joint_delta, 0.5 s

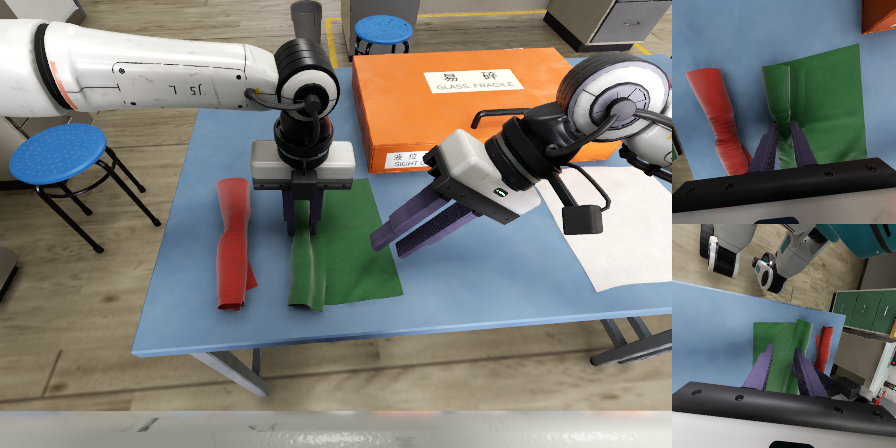R joints 64 54 -63 122 -82 72 -122, 366 -77 94, -5 57 -82, -7 81 58, 37. L joints 94 17 -102 94 -88 84 82, 442 57 25, 0 10 -99, 9 -99 -10, 24. Torso joints 300. Base. Head 0 55. Camera 142 0 458, 57 0 -82, 0 -100 0

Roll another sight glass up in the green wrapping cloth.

R524436487458476515524503 L451673556609493354430492 B500500500
